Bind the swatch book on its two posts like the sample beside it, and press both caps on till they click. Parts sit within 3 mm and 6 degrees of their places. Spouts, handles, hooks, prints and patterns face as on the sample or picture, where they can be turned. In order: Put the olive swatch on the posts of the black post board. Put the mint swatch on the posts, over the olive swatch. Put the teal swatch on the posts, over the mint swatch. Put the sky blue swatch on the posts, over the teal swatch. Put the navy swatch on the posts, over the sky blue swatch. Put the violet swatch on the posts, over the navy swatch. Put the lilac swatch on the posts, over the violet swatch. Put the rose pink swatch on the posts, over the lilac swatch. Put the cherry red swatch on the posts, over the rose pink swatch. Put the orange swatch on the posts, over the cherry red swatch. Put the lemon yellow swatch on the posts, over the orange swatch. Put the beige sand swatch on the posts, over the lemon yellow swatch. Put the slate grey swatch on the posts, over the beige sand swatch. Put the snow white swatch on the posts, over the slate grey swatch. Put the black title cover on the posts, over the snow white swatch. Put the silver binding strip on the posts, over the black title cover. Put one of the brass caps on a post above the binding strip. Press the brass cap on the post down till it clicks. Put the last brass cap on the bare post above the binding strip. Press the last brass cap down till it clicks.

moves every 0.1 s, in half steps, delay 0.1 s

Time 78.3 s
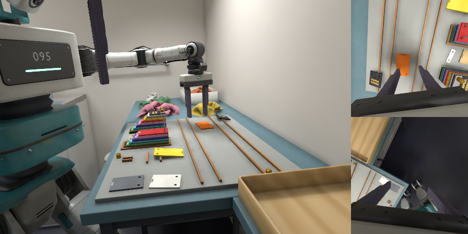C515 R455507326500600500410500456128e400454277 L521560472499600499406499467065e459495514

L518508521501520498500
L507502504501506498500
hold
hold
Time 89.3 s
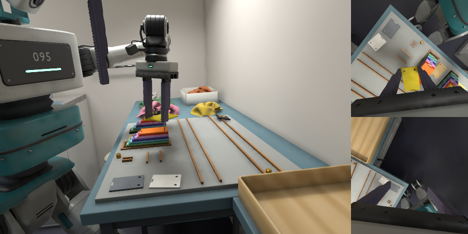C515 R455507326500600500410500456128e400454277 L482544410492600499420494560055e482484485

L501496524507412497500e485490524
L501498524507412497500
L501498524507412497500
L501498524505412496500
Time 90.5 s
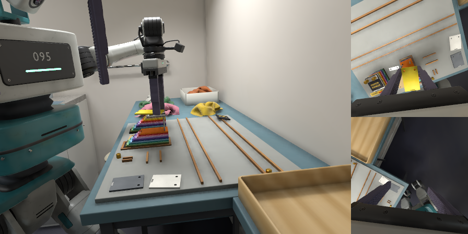C515 R455507326500600500410500456128e400454277 L483543427499600500490500401055e471482501

L500518507500470500500
L499506502
hold
L500500500
hold
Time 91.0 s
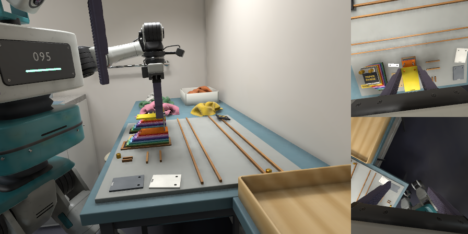C515 R455507326500600500410500456128e400454277 L483546429500600500509500400055e470483503

hold
L512504503500500496500
L523508505502502494500
L517508503500502496500
L504510500499500497500
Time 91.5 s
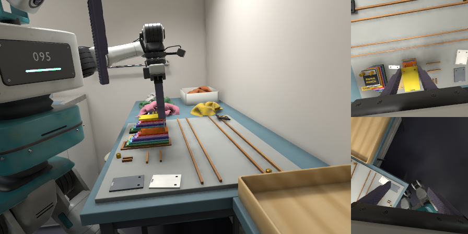C515 R455507326500600500410500456128e400454277 L485547429502600500508500400055e470484503

L500514500
L500520500e500502500
L500538500e501504498
L500552500
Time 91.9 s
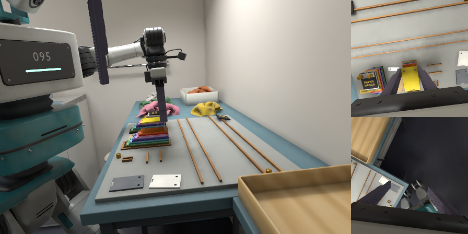C515 R455507326500600500410500456128e400454277 L486550430503600500508500400055e470484503

L500540500
L500516500500500500513
L500502500
hold
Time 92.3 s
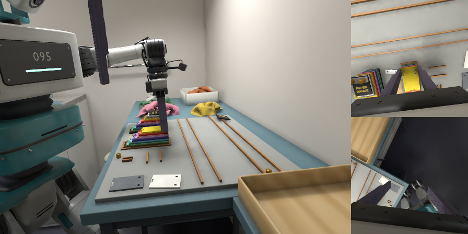C515 R455507326500600500410500456128e400454277 L486558429503600500508500400055e471486503

hold
hold
L500500500
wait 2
L500472500500500500528
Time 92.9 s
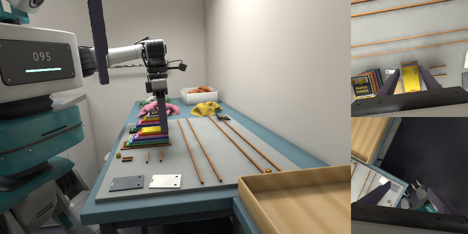C515 R455507326500600500410500456128e400454277 L486558429503600500508500400068e471487503

L498444499500504500500
L492440495500526500500
L485450490502554501500
L481470488503574502500
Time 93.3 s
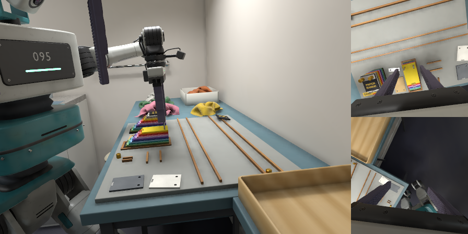C515 R455507326500600500410500456128e400454277 L485547429503600500494500400084e470484503

L479486484503584502500e510492488
L477494483502588501500e507490488
L476494485502588501500
L475494484502588504500
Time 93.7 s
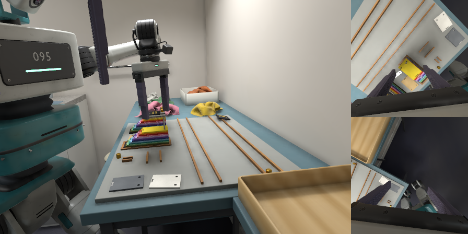C515 R455507326500600500410500456128e400454277 L480544425503600500435502424096e472481500

L477494483501590503500
L477494483501590503500
L476494485501588503500e510494485
L478494486501584503500
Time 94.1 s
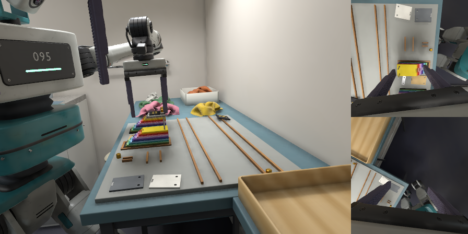C515 R455507326500600500410500456128e400454277 L474542422501600500401501484096e475482497

L480494487500574500500
L488498493500546500500
hold
hold
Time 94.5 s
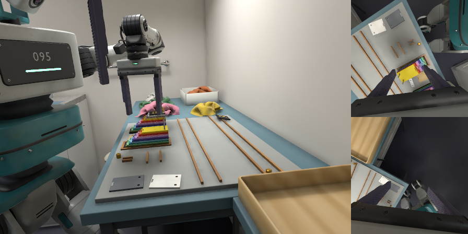C515 R455507326500600500410500456128e400454277 L471541420500600500404500528096e477481494

L500500500
B499500501
B499500510
B500500526
R502500501 B501500542
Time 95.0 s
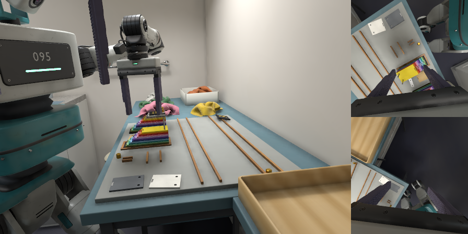C515 R456507326500600500411500455128e401454277 L471541421500600500404500527096e475481495

R503500502 B500500554
L499500502 B500500561
R499500502 B500500562
B500500555
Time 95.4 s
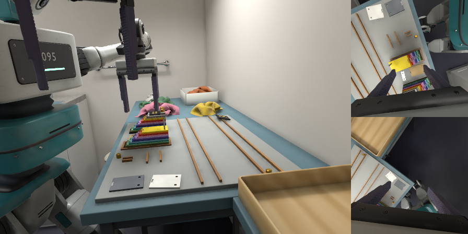C515 R466507339500600500419500442128e420454282 L466541434500600500401500511096e459481509

B500500543
B500500527
B500500511
R499500497 L501500498
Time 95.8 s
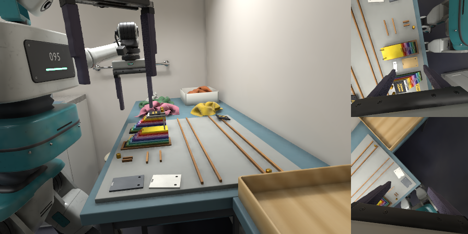C515 R474507351500600500428500431128e436454288 L460541446500600500400500497096e443481518

hold
hold
hold
L500522500
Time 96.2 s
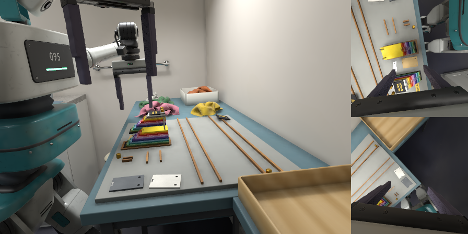C515 R474507351500600500428500431128e436454288 L460541446500600500400500497096e443481518

L500546500
L500568500
L500578500
L497568501
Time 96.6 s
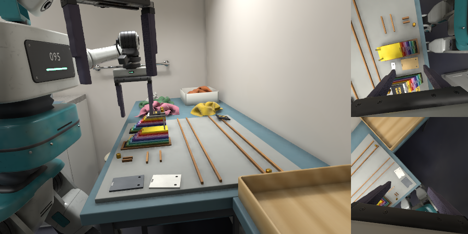C515 R474507351500600500428500431128e436454288 L460551446500600500400500497096e444485519

L500550500
L500526500
hold
hold
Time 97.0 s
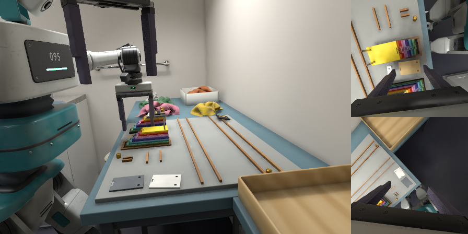C515 R474507351500600500428500431128e436454288 L460562446500600500400500497096e444491519

hold
hold
L500522500
L499544502e500514504
L499540502
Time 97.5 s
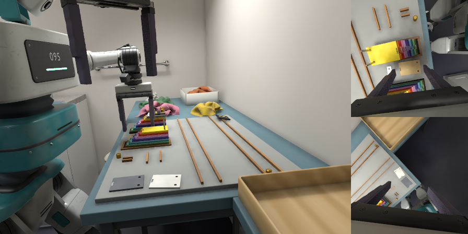C515 R474507351500600500428500431128e436454288 L460564446500600500400500497096e444492519

L500524500
L500512500498498499500
L500506500
hold
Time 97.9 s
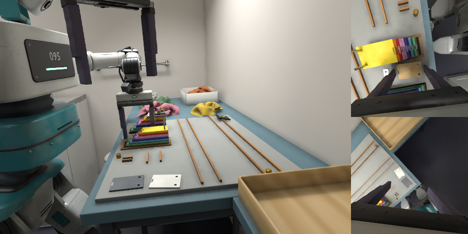C515 R474508351500600500428500431128e436454288 L460570446500600500400500497096e444494519

hold
L500502500500500500479
hold
hold
hold
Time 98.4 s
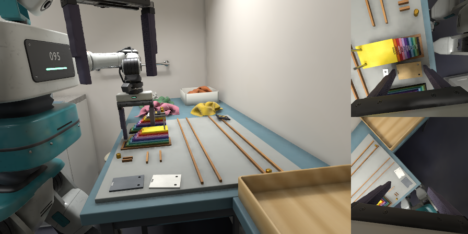C515 R474507351500600500428500431128e436454288 L460571446500600500400500496091e444494519

hold
hold
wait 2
L503474499500496500500
L505446496500488500500
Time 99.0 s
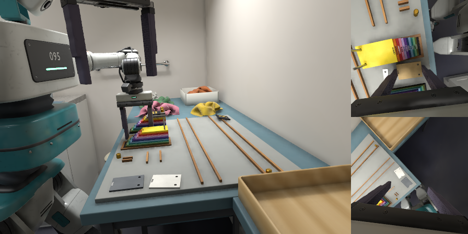C515 R474508351500600500428500431128e436454288 L460570446500600500400500496083e444494519

L507426488500462500500
L515420481500436500500e515454481
L519434474500424500500
L520456472499418502500
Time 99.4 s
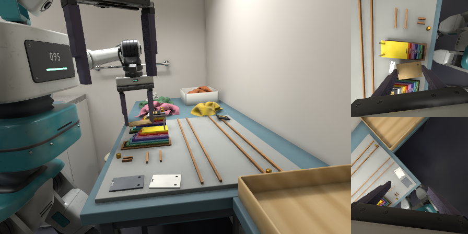C515 R474508351500600500428500431128e436454288 L463554443501600500408500461083e446487517

L520472472499414502500
L519482474500412500500
L519488474500414500500e520478472
L520492472500414500500e520480472
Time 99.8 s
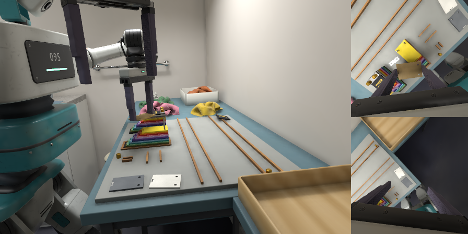C515 R474507351500600500428500431128e436454288 L467548437500600500451500413083e451482511

L520492472500414500500e518480471
L520492472500414500500
L520492472500414500500
L520492472498414499500
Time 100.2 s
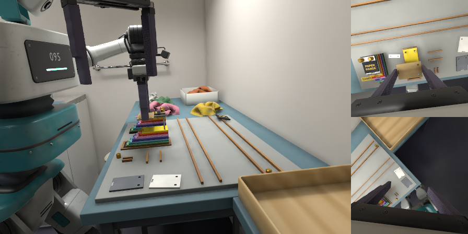C515 R474508351500600500428500431128e436454288 L471546430500600500516500401083e455477505

L520490472498412499500
L520492472500412500500
L520492472500414500500e511476467
L520492472500414500500e509474468
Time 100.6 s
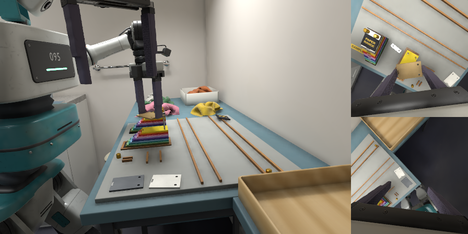C515 R474507351500600500428500431128e436454288 L476544424500600500574500433083e458474499

L519492474500414500500
L519494474500416500500
L517508477500430500500
L511520483498450499500e501474477
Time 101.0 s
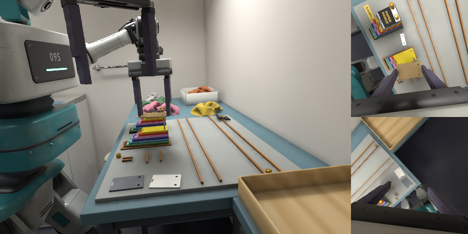C515 R474507351500600500428500431128e436454288 L480543418500600500600500491083e460469491

L505516492498472499500e494470484
hold
hold
hold
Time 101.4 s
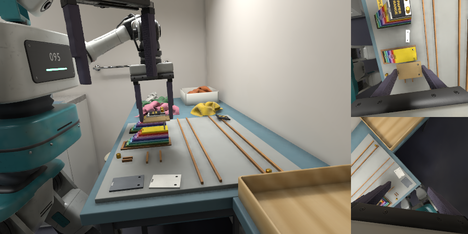C515 R474508351500600500428500431128e436454288 L481546417500600500600500509083e460465488

hold
L495502523
L489504547
L487504558501500503500
L488504552
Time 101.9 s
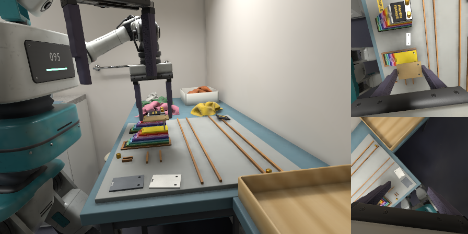C515 R474508351500600500428500431128e436454288 L480546422501600499600500509083e458465493

L492506531
L498510511
L500514500
L500520500
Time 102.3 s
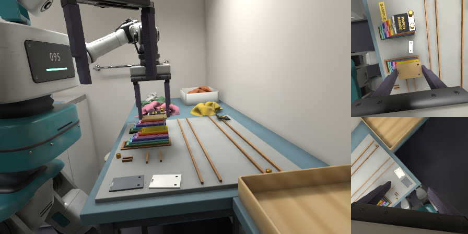C515 R474507351500600500428500431128e436454288 L478548429499600500600501508083e455467499

L500536500
L500546500
L500532500
L500514500500500500513
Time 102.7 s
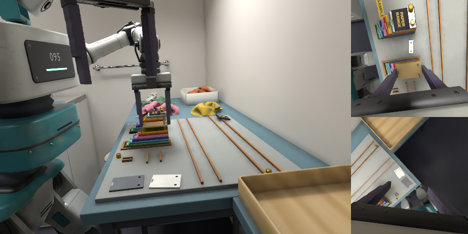C515 R474507351500600500428500431128e436454288 L478555429499600500600501508083e457470499

hold
hold
hold
hold
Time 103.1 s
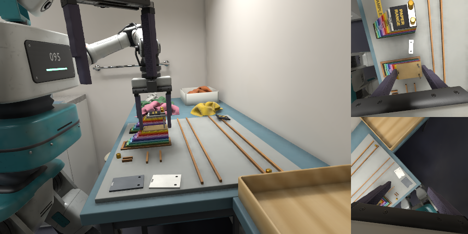C515 R474507351500600500428500431128e436454288 L478557429499600500600501508096e457471499

hold
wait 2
R499520509500484500460 L500474504
R498542518500466500460 L500448514
R497564527500448500460 L499438547
